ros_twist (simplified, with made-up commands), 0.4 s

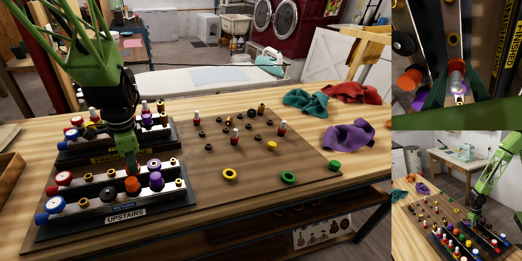R 606 176 938, 0 0 -100, 71 70 0, 39. Base. Camera 272 -137 1367, 76 27 -59, 33 -94 0

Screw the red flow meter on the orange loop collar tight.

twist: {linear: {x: 0.000, y: 0.000, z: 0.000}, angular: {x: 0.00, y: 0.00, z: 1.54}}
gripper: {position: 0.039}
cmd_vel: {linear: {x: 0.000, y: 0.000}, angular: {z: 0.000}}
